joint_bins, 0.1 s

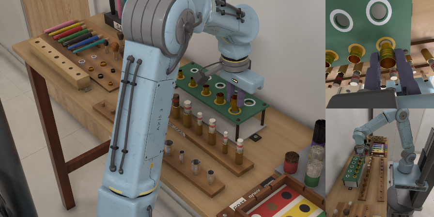R joints -22 18 -3 105 -18 68 0, 490 148 107, 0 0 -100, 0 -100 0, 21. Torso joints 403. Base. Camera -193 -477 765, 48 64 -60, 78 -63 -5

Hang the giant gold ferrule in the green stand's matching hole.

128 128 128 129 128 127 128 54 128 128 128 128
